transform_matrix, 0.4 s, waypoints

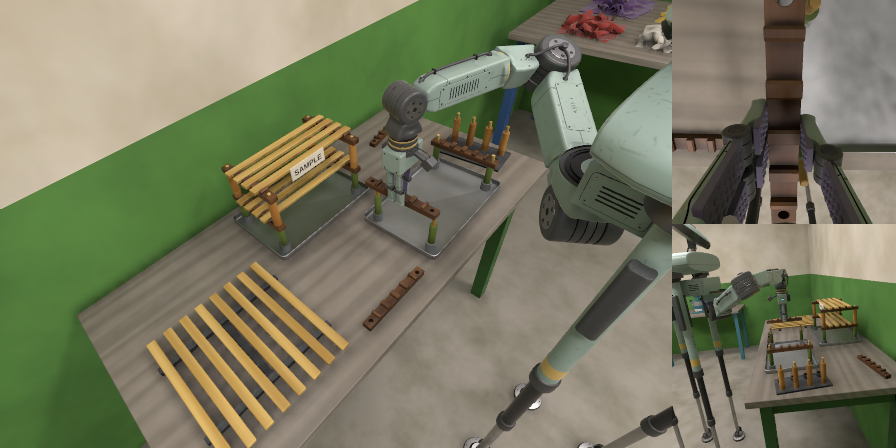R 570 114 930, 0 0 -100, 15 -99 0, 23. Base. Camera 99 607 1552, 58 -36 -73, -61 -78 -10
matrix: 0.988 0.154 0.001 0.570 0.154 -0.988 0.003 0.114 0.001 -0.003 -1.000 0.930; gripper: 0.023
base: 0.000 0.000 0.000

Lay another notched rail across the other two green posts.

matrix: 0.988 0.155 0.001 0.575 0.155 -0.988 0.003 0.094 0.001 -0.003 -1.000 0.918; gripper: 0.000
